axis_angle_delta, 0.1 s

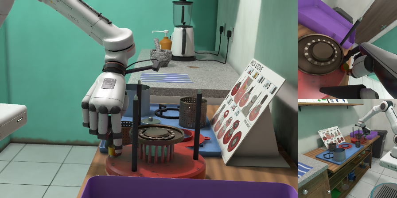R 639 -280 89, 0 -1 -100, -3 -100 1, 0, tips 3 54 176, 40 85 178, 9 63 98, -14 59 88, -31 59 79. Camera 901 -1369 492, -15 96 -24, 99 16 3

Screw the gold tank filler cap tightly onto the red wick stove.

position: 0.0 0.1 0.0; thumb: 0.9 0.5 0.0; index: -0.5 -0.9 -0.2; middle: 0.0 0.0 -0.1; ring: 0.0 0.0 0.0; little: 0.0 0.0 0.0
